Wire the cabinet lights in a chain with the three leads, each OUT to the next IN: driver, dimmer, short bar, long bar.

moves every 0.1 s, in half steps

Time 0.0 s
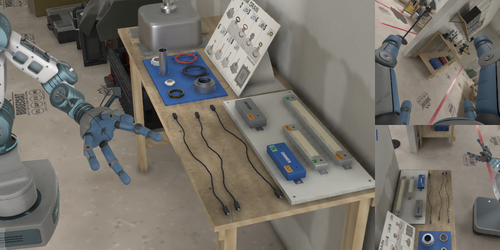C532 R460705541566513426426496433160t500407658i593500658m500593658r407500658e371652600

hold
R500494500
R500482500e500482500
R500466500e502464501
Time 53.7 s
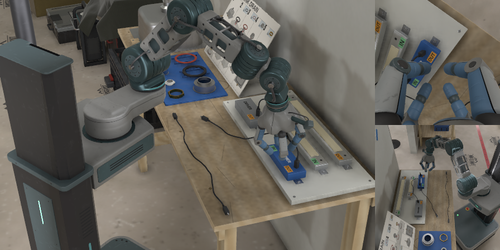C532 R561740594512598517401514490039t500471658i529500657m500529658r471500658e500649620

R484464539501426498500
R482474547501418496500
R481478551502416494500
R478484552504416493500
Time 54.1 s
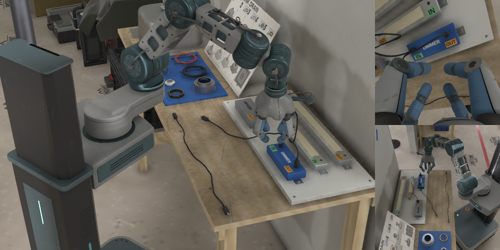C532 R557734605503597522426517435039t500471658i529500657m500529658r471500658e498647624

R478488552509418492500e494508513
R480490552511418491500
R479492554511418491500
R478494554512420489500
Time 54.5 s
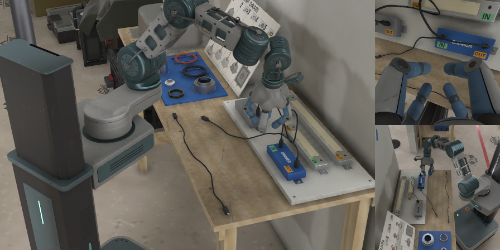C532 R552732616494596528478526406039t500471658i529500657m500529658r471500658e497648626

R477496556514420488500
R477498556517420486500
R479502556519420487500
R478502558519420485500
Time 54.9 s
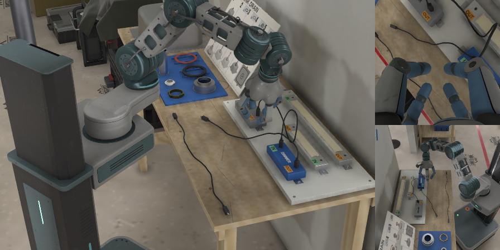C532 R547732629486593533537536414039t500471658i529500657m500529658r471500658e497648629

R476502558522422484500e508516509
R476504558524422482500
R477508556524424482500t500501500m500499500r501500500
R479508556527424481500t500507498i491500497m500491497r509500497
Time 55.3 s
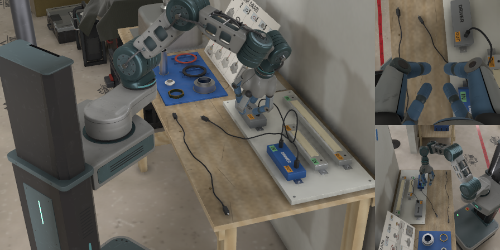C532 R542732641477590538581539456037t500472658i529500657m500528657r472500657e498651631

R476510558529424480500t500503500i498500500m500498500r502500500
R476510558529426480500t500508497i489500496m500488496r511500496e511506514
R476512558532428478500t500498500i502500501m500502501r498500501e511500514
R478516558534428477500t500497501i503500502e510498516
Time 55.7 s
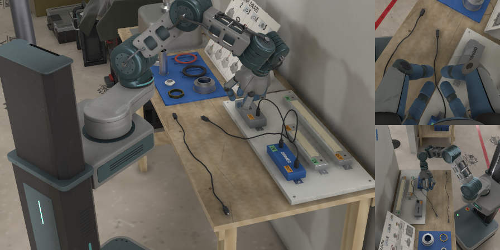C532 R537735654469585543595527515027t500476656i523500656m500522656r478500656e500653634

R477518556534428477500t500496502e512506516
R477518556535430475500r497500501e509516517
R476522558537430474500e511514518
R477526556540432472500e516510517
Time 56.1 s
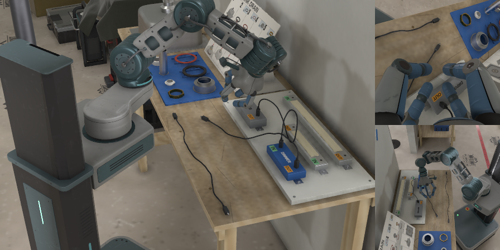C532 R532739667461579546576499565033t500473658i526500658m500526657r474500657e503655638

R479530554542434473500e516518515
R478534554542434471500e513528519
R478540554542436471500
R479548548539444474500
